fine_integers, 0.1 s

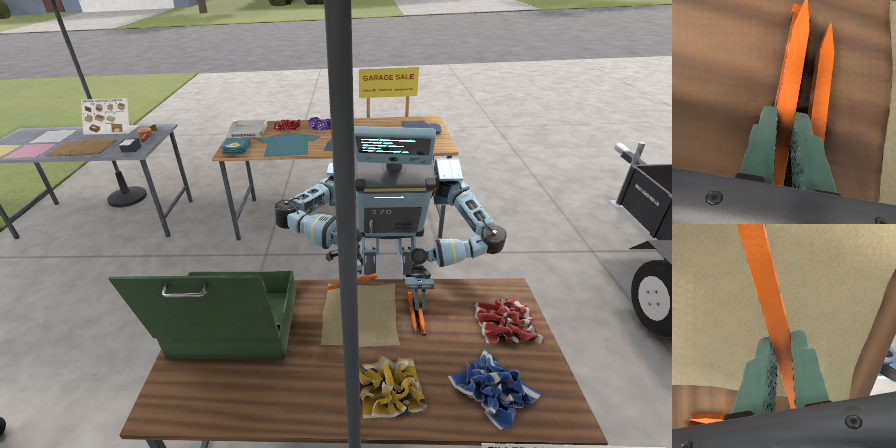R 490 -186 152, 0 0 -100, -93 -36 0, 13. L 519 91 33, 65 0 -76, 1 -100 0, 13. Base. Camera 1727 -137 1265, -83 -7 -56, -5 100 -5
48965,-18614,15190,-25894,17761,16,1307,51885,9113,3268,-29480,-143,-10808,1275,0,0,0

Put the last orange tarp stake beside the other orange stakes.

48954,-18618,15200,-25869,17763,46,830,51887,9118,3281,-29478,-146,-10810,2775,1,-13,1
